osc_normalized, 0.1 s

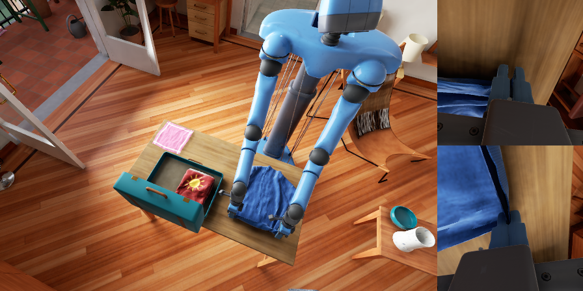R 735 -132 27, 34 4 -94, 94 1 34, 3. L 735 139 28, 34 -4 -94, 94 0 34, 7. Base. Camera 1093 -118 1310, -50 -17 -85, -39 92 4

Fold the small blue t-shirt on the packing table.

[0.000, 0.000, 0.000, 0.000, 0.000, 0.000, 0.88, 0.000, 0.000, 0.000, 0.000, 0.000, 0.000, 0.87, 0.000, 0.000, 0.000]
